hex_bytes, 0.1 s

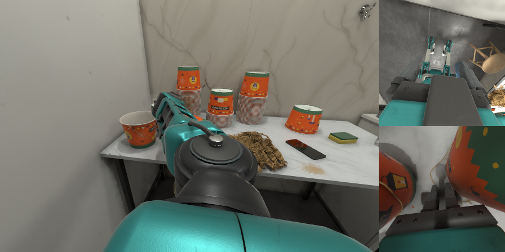R -165 385 745, -40 90 16, 36 -1 93, 19. L -302 173 -39, 0 100 0, 17 0 99, 94. Camera 402, 0 44 90, 100 0 0

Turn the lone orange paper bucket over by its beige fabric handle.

7BD7E07E17DF79380DC98800801800800800800000
